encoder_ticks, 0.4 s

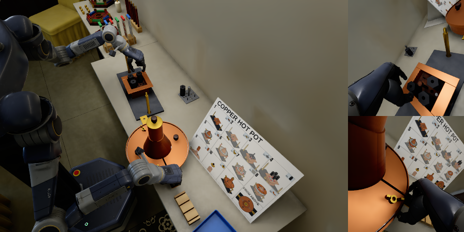R joints 104 45 -104 105 39 -53 8, 426 -353 829, 2 0 -100, 100 0 2, 37, tips 15 11 124, 15 83 126, 7 43 74, -10 40 66, -22 39 60. L joints 70 48 -73 101 55 -73 -10, 496 261 921, 0 0 -100, -89 46 -1, 24, tips 15 -20 124, 15 -74 125, 6 -44 74, -10 -40 66, -21 -39 59. Torso joints 599. Base. Camera 287 -706 1741, 25 57 -79, 91 -41 -1
3226,2566,870,3246,2489,1440,2143,37,15,11,124,15,83,126,7,43,74,-10,40,66,-22,39,60,2842,2590,1222,3195,2678,1214,1929,24,15,-20,124,15,-74,125,6,-44,74,-10,-40,66,-21,-39,59,599,0,0,2048

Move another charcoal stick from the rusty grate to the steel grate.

3226,2564,868,3244,2487,1443,2142,37,15,11,124,15,83,126,7,43,74,-10,40,66,-21,39,60,2857,2554,1187,3208,2595,1236,2006,23,15,-20,124,15,-73,125,6,-44,74,-10,-40,66,-22,-39,59,600,0,0,2048
